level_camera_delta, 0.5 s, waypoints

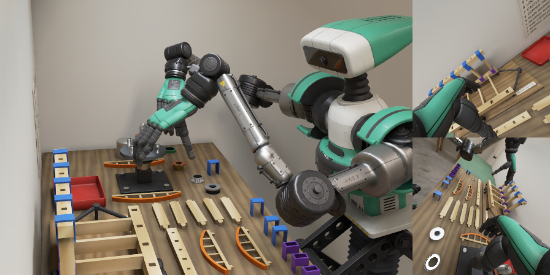R -71 499 1625, -1 100 -1, -9 -1 -100, 57, tips 15 10 125, 21 83 125, 3 83 125, -12 84 122, -28 86 110. L -81 446 1238, 0 100 0, 97 0 26, 96, tips 15 12 123, 21 -106 124, 4 -106 125, -13 -107 122, -28 -104 102. Base. Camera 1541, 1 31 95, 100 -2 0

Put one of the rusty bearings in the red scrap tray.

R407475522501524500501t500500500i500500500m500500500r500500500 L500500500 B500500500
